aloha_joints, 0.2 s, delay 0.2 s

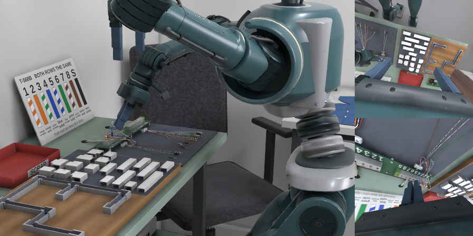R joints 83 32 -96 105 -116 57 -144, 496 -27 862, 35 34 -87, -69 72 0, 4. L joints 132 50 -98 113 -56 101 -116, 353 200 1126, 0 0 -100, 0 100 0, 110. Torso joints 349. Base. Camera -212 1418 1376, 33 -90 -29, -94 -35 1
[2.297, 0.879, -1.719, 1.973, -0.982, 1.770, -2.021, 1.00, 1.445, 0.561, -1.677, 1.832, -2.016, 0.999, -2.518, 0.03, 0.349, 0.000, 0.000, 0.000]

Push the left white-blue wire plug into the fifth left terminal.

[2.296, 0.879, -1.719, 1.972, -0.982, 1.770, -2.021, 1.00, 1.429, 0.558, -1.685, 1.821, -2.032, 0.986, -2.519, 0.00, 0.349, 0.000, 0.000, 0.000]
